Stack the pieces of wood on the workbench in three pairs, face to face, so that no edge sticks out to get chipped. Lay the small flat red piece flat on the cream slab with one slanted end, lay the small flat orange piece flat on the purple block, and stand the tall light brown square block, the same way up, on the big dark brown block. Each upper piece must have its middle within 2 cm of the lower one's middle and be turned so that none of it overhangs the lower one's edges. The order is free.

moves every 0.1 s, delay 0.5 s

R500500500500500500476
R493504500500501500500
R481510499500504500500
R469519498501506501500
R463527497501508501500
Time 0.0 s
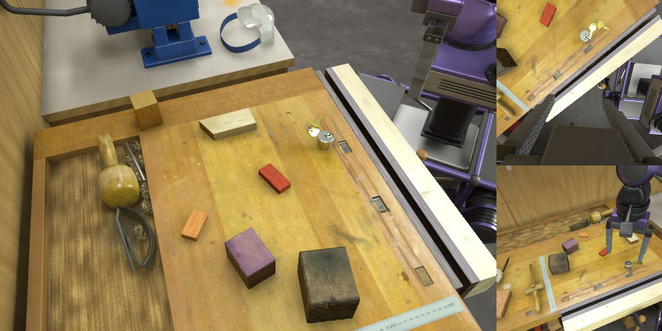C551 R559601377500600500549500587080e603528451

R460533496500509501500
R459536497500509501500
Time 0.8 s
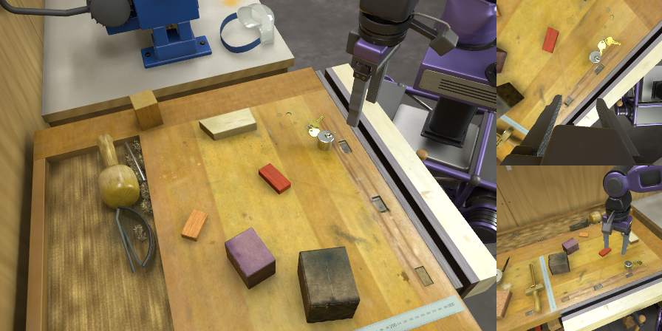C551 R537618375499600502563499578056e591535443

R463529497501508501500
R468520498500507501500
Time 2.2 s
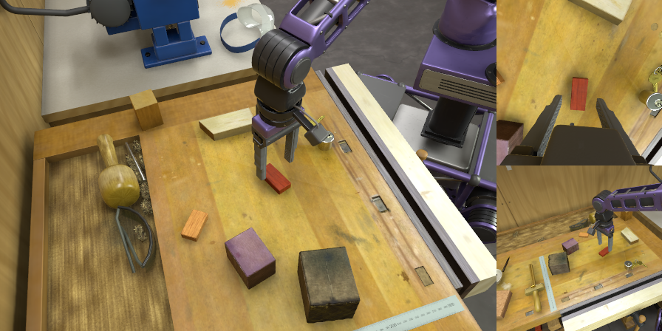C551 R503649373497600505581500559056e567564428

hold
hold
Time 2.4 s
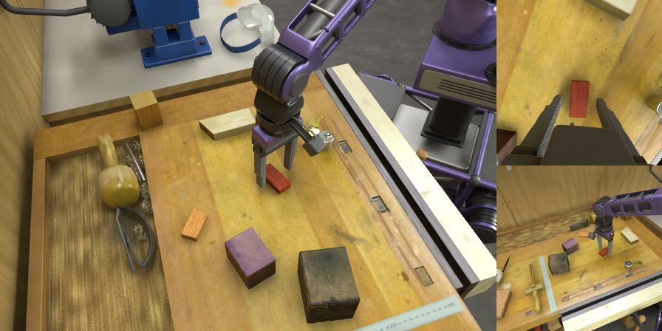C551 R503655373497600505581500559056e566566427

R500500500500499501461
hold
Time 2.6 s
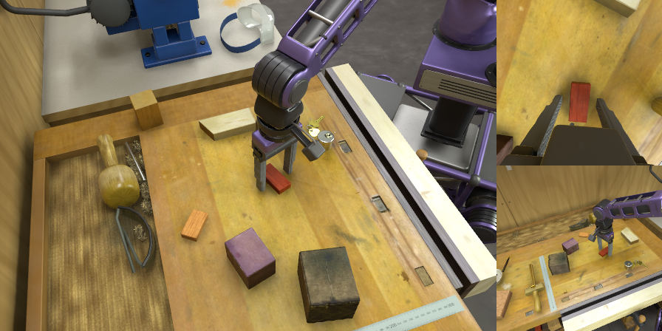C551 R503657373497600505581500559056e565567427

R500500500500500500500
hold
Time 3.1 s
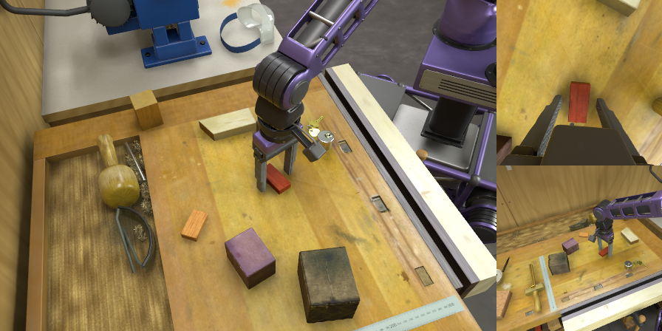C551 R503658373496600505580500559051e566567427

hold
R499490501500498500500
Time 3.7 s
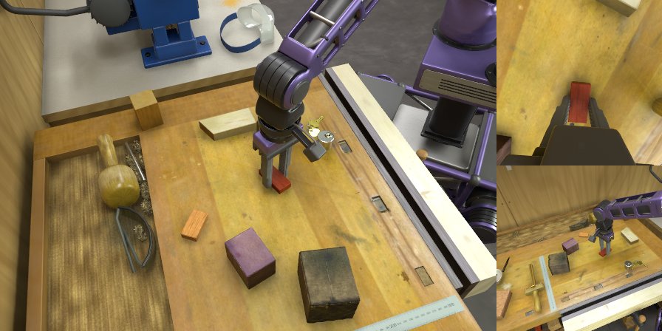C551 R503658373496600505580500559029e566567427

R489487517500482500500
R489489518500482500500
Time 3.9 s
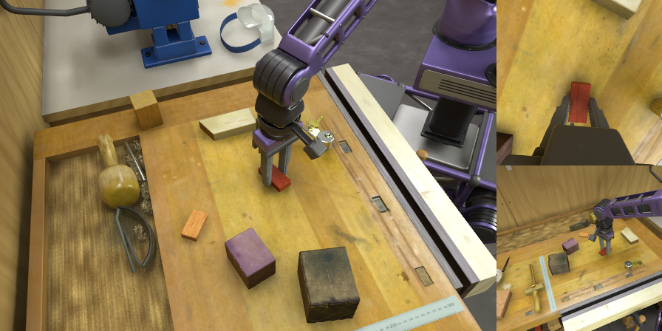C551 R503655373496600505579500561029e566566427

R489492519501482500500
R488493520501483500500
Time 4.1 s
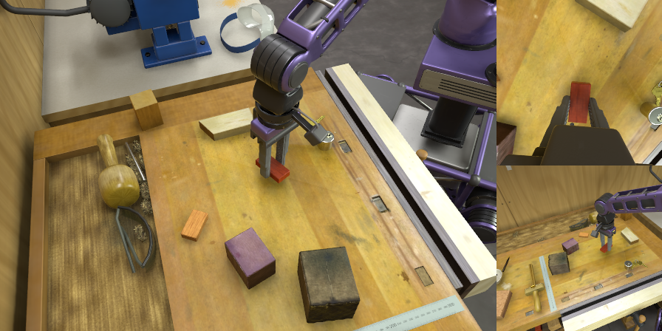C551 R502650375495600504573500568029e566564429

R487495520500483500500
R488496519500482500500
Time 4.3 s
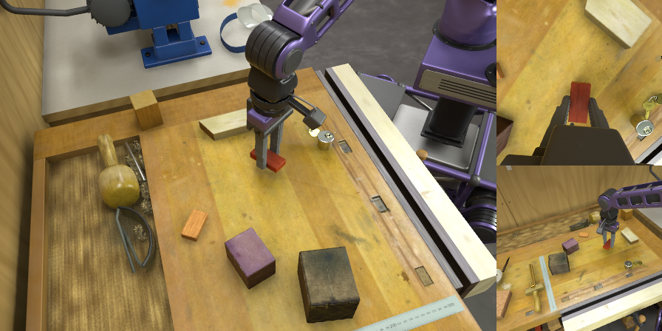C551 R499647379495600504563500577029e565562432

R488496520500482500500
R488497520500483500500
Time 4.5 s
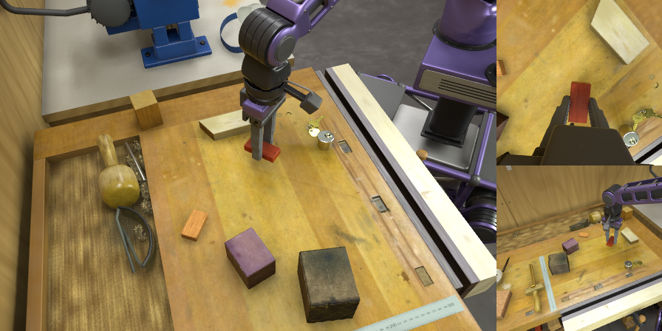C551 R497645383494600503552500585029e565560435

R487498521500483500500
R488500519500482500500
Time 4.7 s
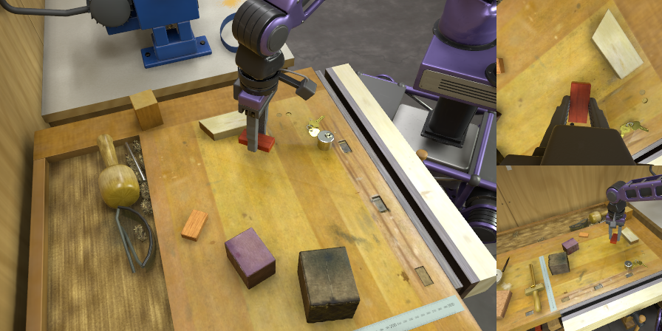C551 R494644387494600503541500591029e564559438

R488501520500482500500
R488502520501482500500
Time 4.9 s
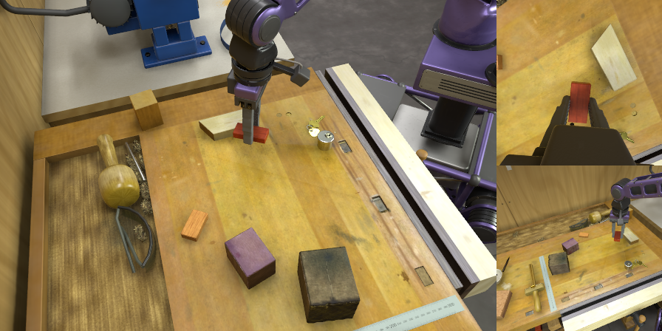C551 R492643391494600502528499596029e562558441

R488504520501483500500
R488506519500483500500
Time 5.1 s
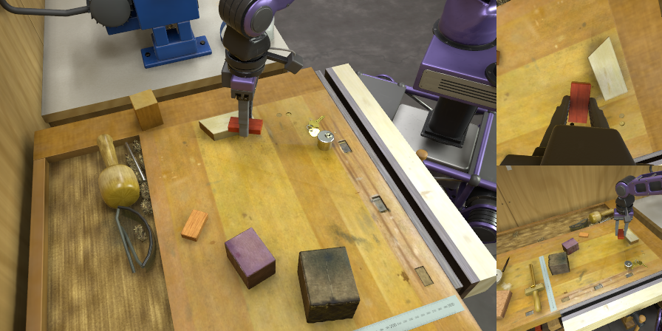C551 R489643396494600501516500599029e561558445

R489507518500484500500
R493505511500490500500
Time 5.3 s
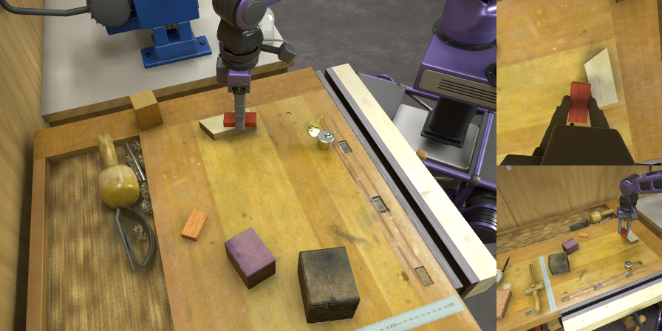C551 R487643400494600501502500600029e560558448

hold
hold
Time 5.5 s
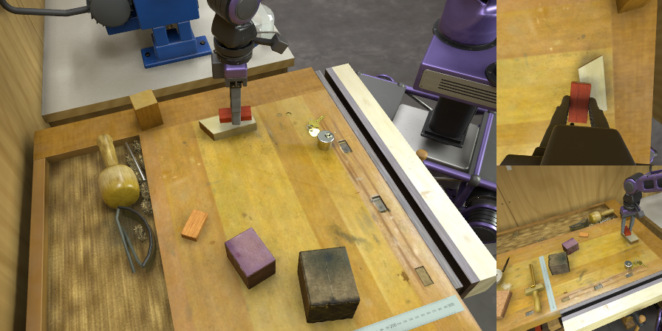C551 R484643404494600501488499599029e558558451

R502507499500499500500
R502515499
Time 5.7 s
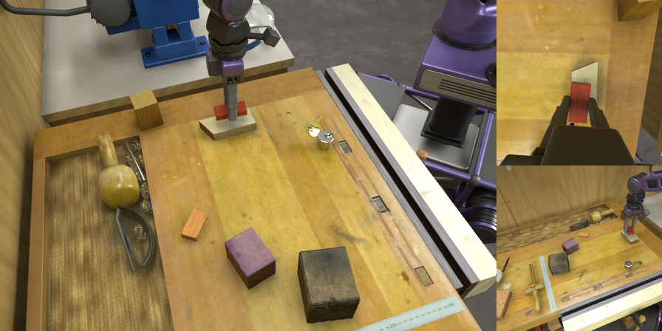C551 R481645408494600500476499597029e557559453

R501516499
R500512500
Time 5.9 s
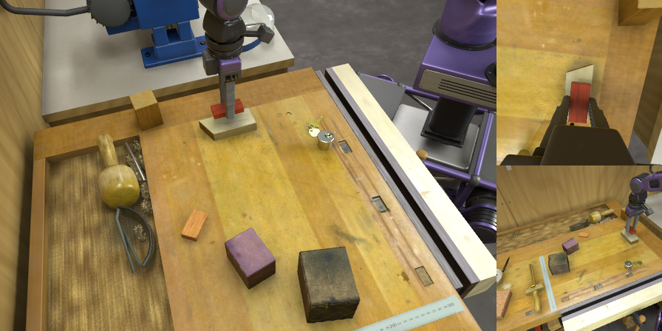C551 R480646410494600499470499595029e556560455

R500507500
R500504500500500499518
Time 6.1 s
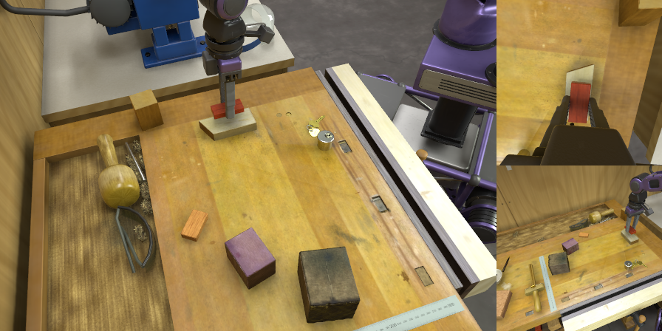C551 R480646410494600499470499595029e556560455

hold
R500501500500500500500
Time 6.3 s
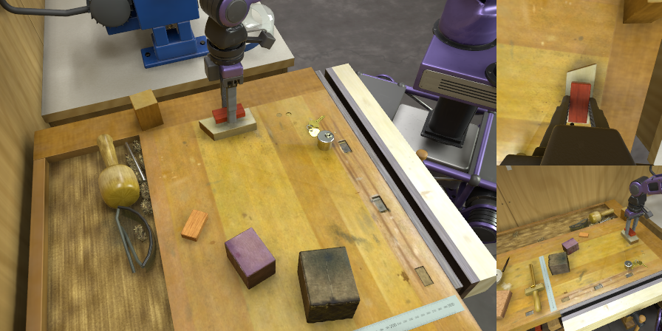C551 R481650410494600499469499595029e555560455

hold
hold
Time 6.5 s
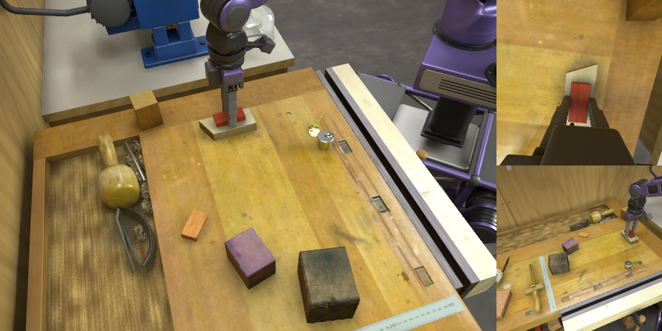C551 R481652410494600499469499595029e555561455

hold
R500489498500499501509
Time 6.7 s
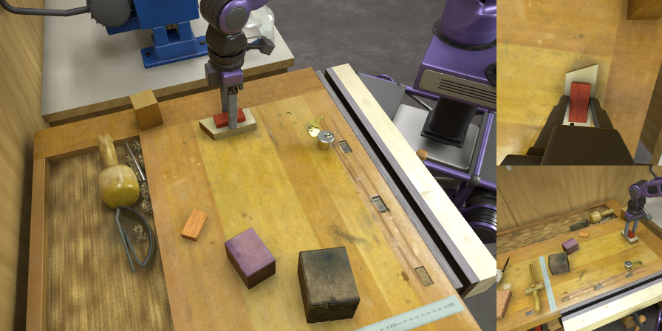C551 R481652410495600499469499595044e554562455

R499479494499497502500
R496478483498492505500
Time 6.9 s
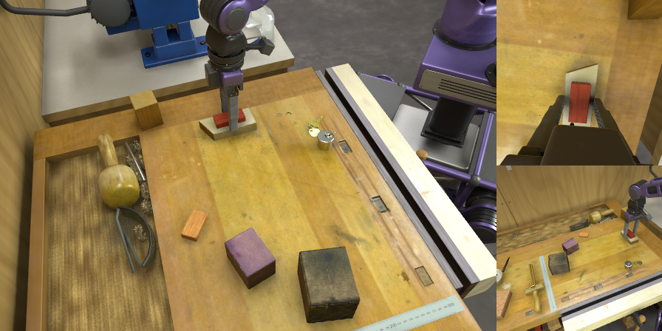C551 R481652410495600499469499595047e554562455

R492485472497487508500
R490490466496485509500
R490492466495485509500
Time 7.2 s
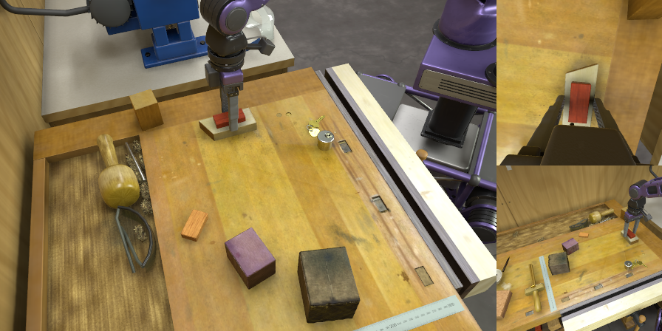C551 R481652410495600499469499595047e554562455

R491495465494485509500
R491495465494485509500
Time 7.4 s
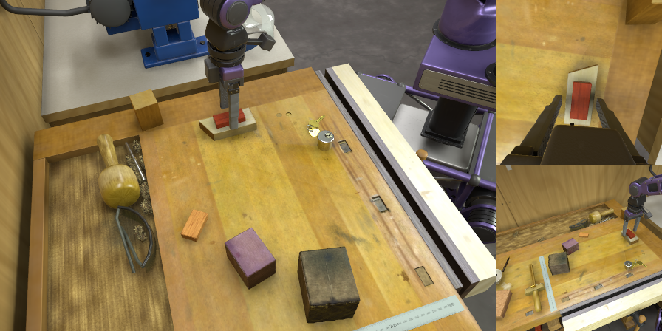C551 R481648409493600499467499595056e555560455

R491496465493485508500
R491498465493486508500
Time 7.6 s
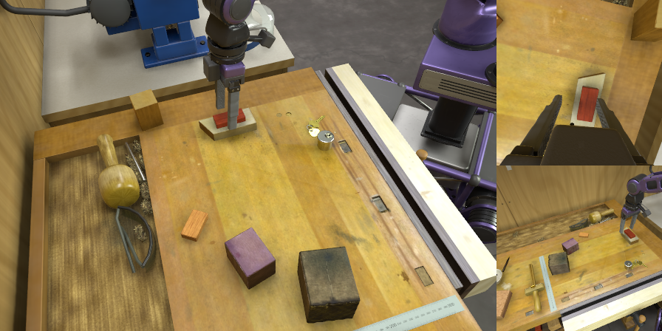C551 R479645403488599496459499591056e556559454

R491499465492486508500
R492500464492485507500
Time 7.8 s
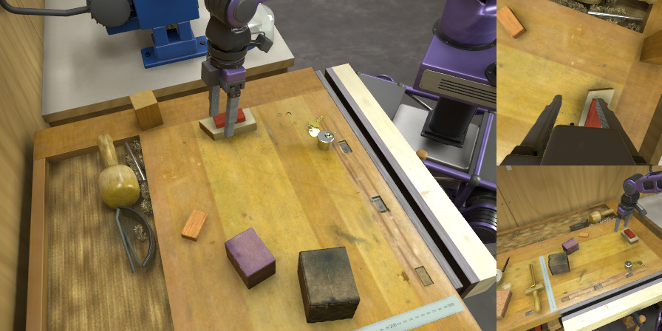C551 R477643396483598490449499586056e556560452

R492502465492485507500
R493504465491485506500
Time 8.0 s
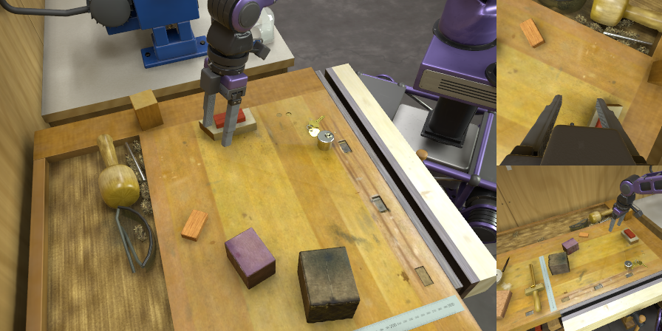C551 R475642388478596484439499579056e556561451

R493506466490485506500
R492509467490486505500
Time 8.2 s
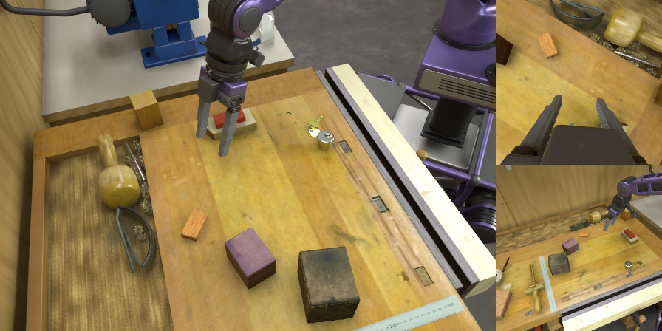C551 R473641380474594477431499572056e555563450

R494512470491487505500
R495514475492488504500
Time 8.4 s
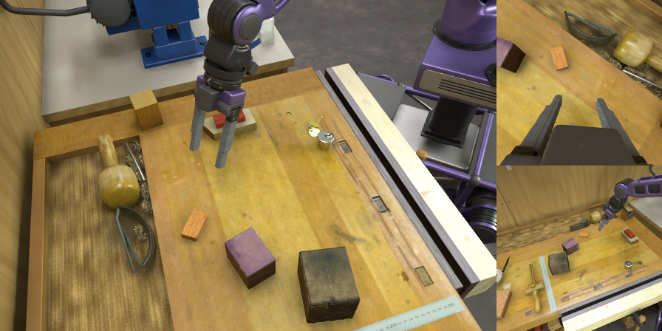C551 R471641372473591468423499564056e553566449

R497509486495492502500
hold
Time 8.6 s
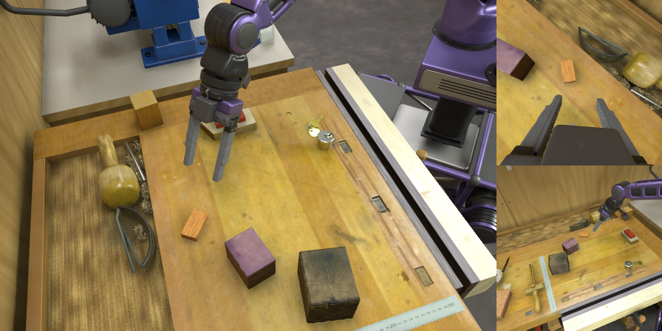C551 R470642365473587460416499555056e551571448

hold
hold
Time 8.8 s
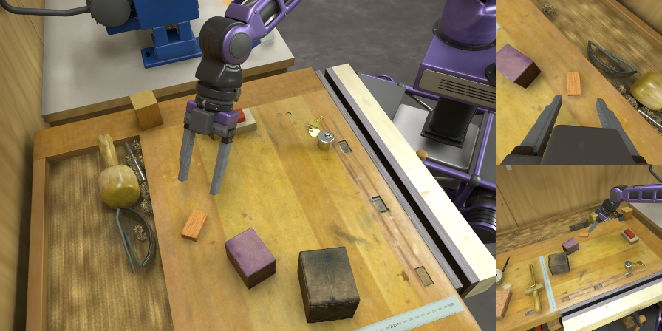C551 R468644357475583451411500545056e548577447

R499509495
R497518490500499500500
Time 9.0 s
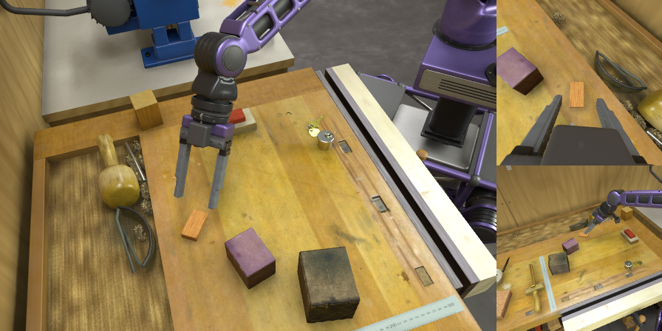C551 R467647352477579444407499537056e546584446

R497521491
R499516495
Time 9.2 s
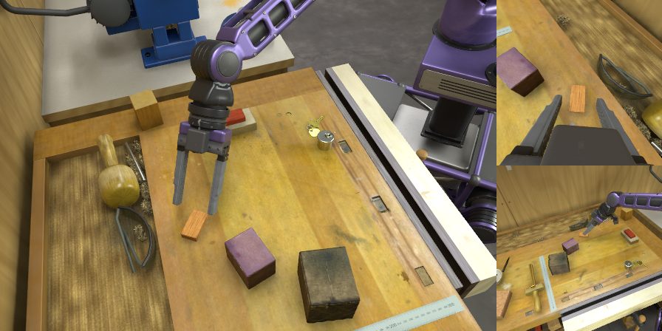C551 R467648350479578442406500534056e545587446

R500509498
R500506499
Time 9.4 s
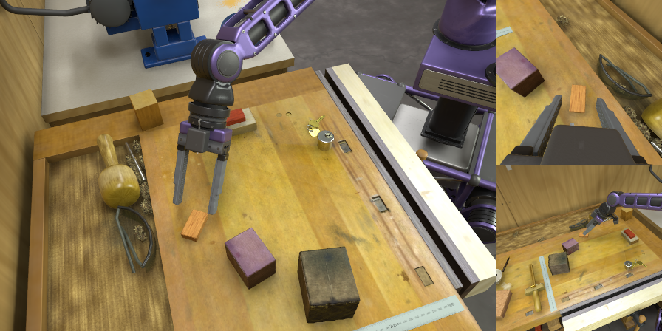C551 R467648350479578442406500534056e545587446

hold
hold
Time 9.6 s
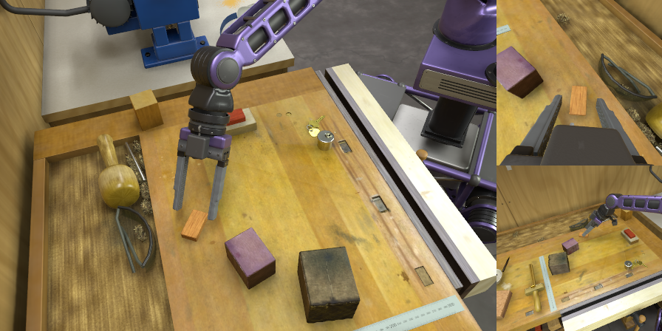C551 R467651348479578442406500533056e545591443

R500500500499500500461
hold
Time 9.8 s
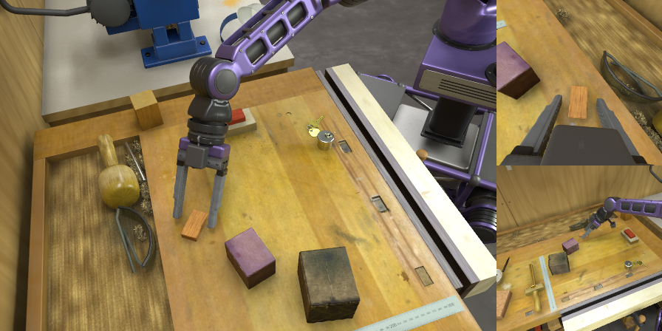C551 R466655347479578441406500533056e545594441

R499500501500500500500
hold
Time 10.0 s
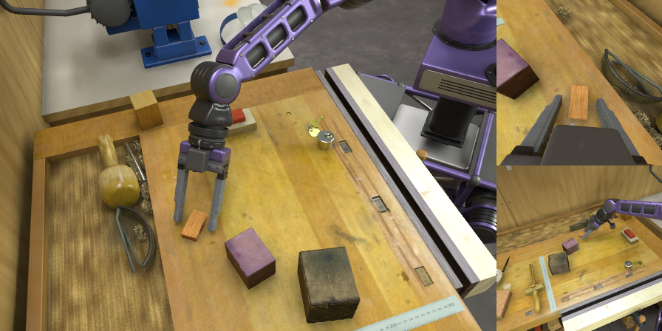C551 R466656347479578441406500533056e545595441

R500500500
hold
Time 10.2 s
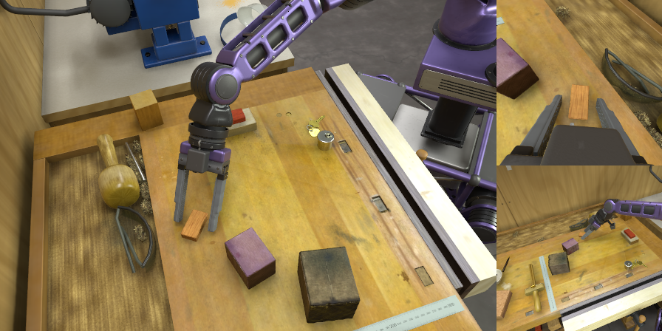C551 R466656347479578441406500533056e545595441

hold
hold
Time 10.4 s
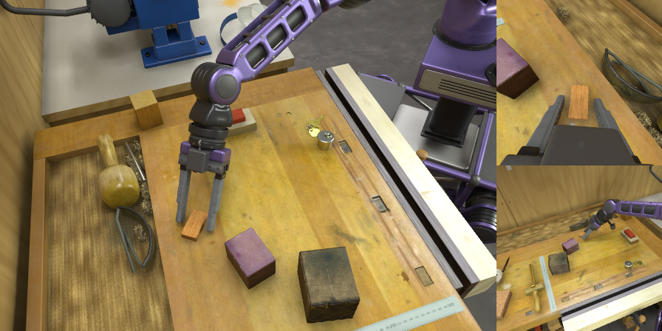C551 R466656347479578441406500533040e545595442

R502487504500497500500
R505476510500493500500
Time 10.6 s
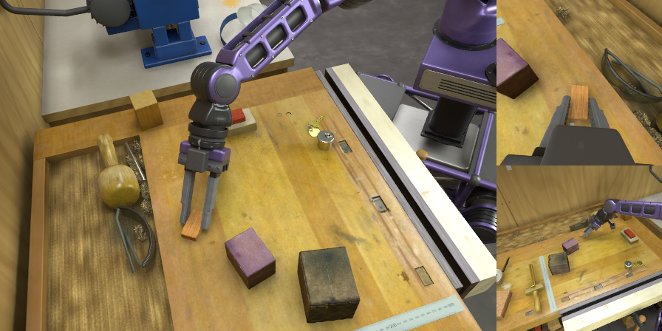C551 R466656347479578441406500533029e545595441

R510475519500488500500
R515485525500483500500e492490532
R516497528500482500500
R514506524500483500500
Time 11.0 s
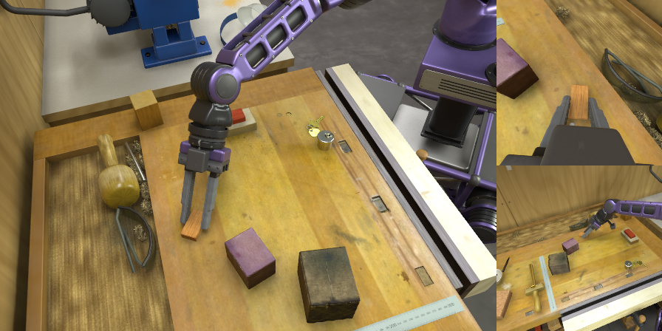C551 R466656347479578441406500533029e545595441

R509508513500490499500
hold
